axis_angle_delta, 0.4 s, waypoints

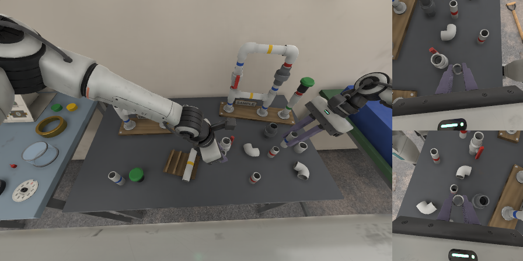R 428 -369 94, -6 45 -89, 99 14 1, 26. L 383 -110 71, 8 -45 -89, -98 -18 0, 25. Base. Head -2 54. Camera 142 -3 572, 58 -2 -81, -4 -100 0

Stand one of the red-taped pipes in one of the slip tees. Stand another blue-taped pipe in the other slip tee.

right position: 3.5 10.2 10.0; rotation: -0.04 0.05 -1.00 6.0; gripper: 1.6
left position: 4.4 12.8 4.4; rotation: -0.14 0.22 0.97 1.6; gripper: 0.0
base: 0.0 0.0 0.0
